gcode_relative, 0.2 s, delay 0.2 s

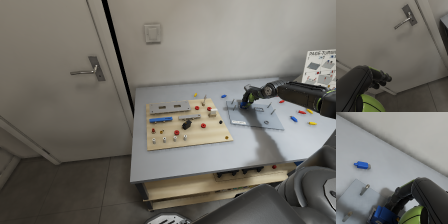R 457 -679 47, 6 1 -100, 85 -53 4, 16, tips 15 31 124, 24 61 125, 6 61 125, -10 43 56, -22 42 51. L 378 272 375, 0 0 -100, -100 0 0, 96, tips 15 12 123, 21 -106 124, 4 -106 125, -13 -107 122, -28 -104 102. Base. Head -23 46. Camera 95 -33 577, 64 -27 -72, -39 -92 0

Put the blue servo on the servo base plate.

T1 G91 G1 X0.7 Y0.0 Z-3.1 A-0.1 B0.6 C0.0 S0.8
